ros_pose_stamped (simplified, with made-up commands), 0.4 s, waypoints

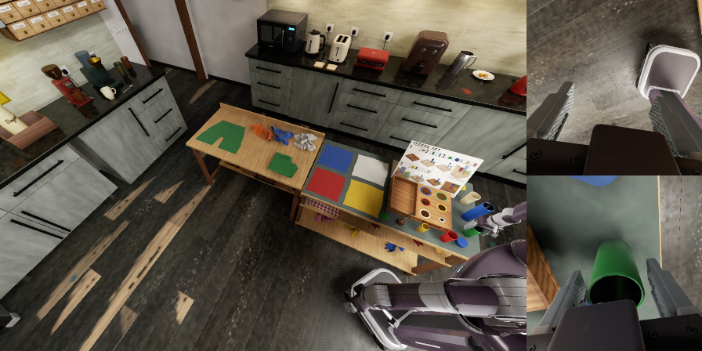R 157 -494 67, 0 0 -100, -82 -57 0, 76. L 261 484 337, 0 0 -100, 0 -100 0, 94. Base. Camera 392 813 1286, 51 -25 -82, -47 -88 -3
right_pose: {position: {x: 0.1570, y: -0.4939, z: 0.0671}, orientation: {x: -0.887, y: 0.462, z: -0.001, w: 0.000}}
right_gripper: {position: 0.0760}
left_pose: {position: {x: 0.2606, y: 0.4844, z: 0.3367}, orientation: {x: 1.000, y: 0.000, z: -0.001, w: 0.000}}
left_gripper: {position: 0.0940}
base: {forward: 0.0000, left: 0.0000, turn_left: 0.000}

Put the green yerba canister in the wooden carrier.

right_pose: {position: {x: 0.1573, y: -0.4941, z: 0.0679}, orientation: {x: -0.887, y: 0.462, z: -0.001, w: 0.000}}
right_gripper: {position: 0.0700}
left_pose: {position: {x: 0.2606, y: 0.4848, z: 0.3365}, orientation: {x: 1.000, y: 0.000, z: -0.001, w: 0.001}}
